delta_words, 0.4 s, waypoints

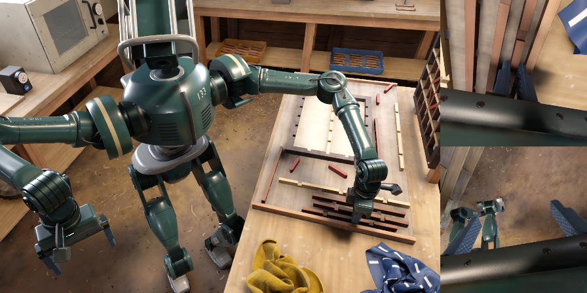R -331 645 384, 0 100 0, -85 0 -53, 110. L 383 878 626, 0 100 -1, -30 -1 -95, 11. Base. Camera 1715, -3 67 75, 100 5 0

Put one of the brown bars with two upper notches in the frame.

R right 0 L right 1 down 1 away 3 tipaway 1 open 6 B500500500
